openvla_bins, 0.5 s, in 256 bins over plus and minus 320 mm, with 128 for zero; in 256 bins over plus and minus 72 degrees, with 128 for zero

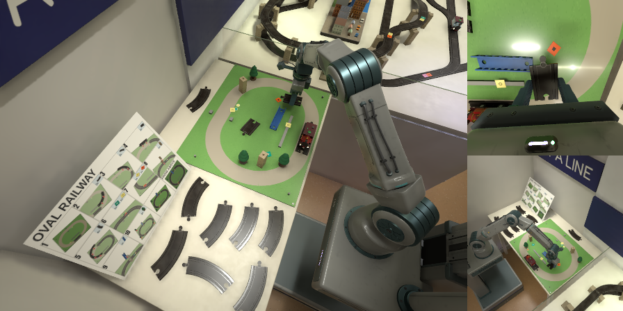R 263 -254 1030, -3 50 86, 30 -82 49, 51. Base. Camera 1617, 2 -51 -86

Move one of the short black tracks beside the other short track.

79 139 126 128 128 128 97 128 128 128
